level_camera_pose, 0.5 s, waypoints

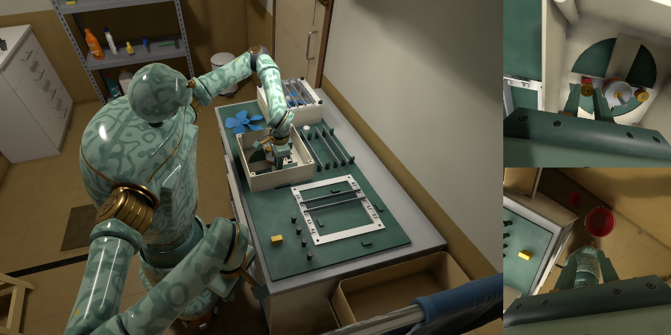R -63 663 246, 0 100 0, -53 0 -85, 38. L 68 768 734, -1 100 1, -24 -1 97, 23. Base. Camera 1659, -3 73 68, 100 4 0
R484666312500600500447500415038 L517692434499600501476499597023 B500500500

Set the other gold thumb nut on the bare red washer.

R484666311 L517694434500600501476499597018 B501500500
